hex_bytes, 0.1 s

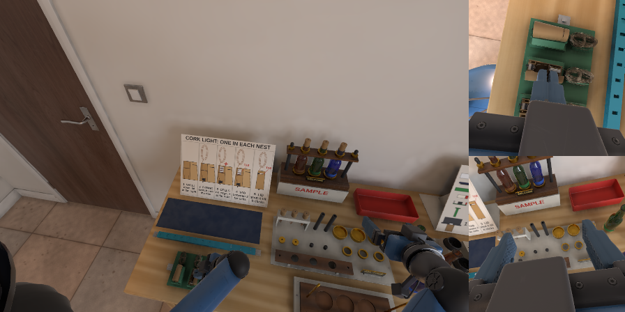R 399 563 276, 15 57 81, 98 0 -18, 94. L -127 885 253, -60 79 10, 17 0 98, 3. Base. Camera 946, 0 73 68, 100 0 0

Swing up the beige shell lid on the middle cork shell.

80080080080080080000082B800817804720802EE5800800800
